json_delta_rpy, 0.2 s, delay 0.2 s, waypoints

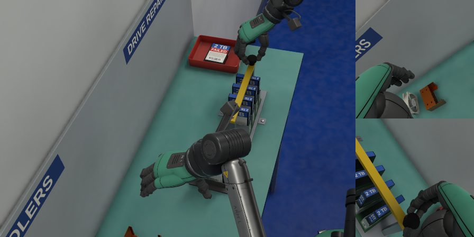R 490 -332 147, -1 1 -100, 90 43 -1, 20, tips 15 28 124, 24 63 125, 6 63 125, -10 42 57, -22 42 51. L 523 211 273, 0 0 -100, -100 0 0, 96, tips 15 12 123, 21 -106 124, 4 -106 125, -13 -107 122, -28 -104 102. Camera 304 638 1044, 27 -59 -76, -94 -32 -9

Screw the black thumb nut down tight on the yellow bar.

{"right": {"position": {"x": -0.5, "y": -0.3, "z": 0.1}, "rotation": {"roll": -1.0, "pitch": -0.1, "yaw": -21.7}, "grip": 0.06, "thumb": {"thumb_x": 2.0, "thumb_y": 12.9, "thumb_z": -3.2}, "index": {"index_x": -0.7, "index_y": -6.3, "index_z": -1.3}, "middle": {"middle_x": 0.3, "middle_y": -6.9, "middle_z": -2.3}, "ring": {"ring_x": 0.1, "ring_y": 0.9, "ring_z": -0.9}, "little": {"little_x": 0.2, "little_y": -0.1, "little_z": -0.5}}, "left": {"position": {"x": 0.3, "y": 1.1, "z": -0.7}}}
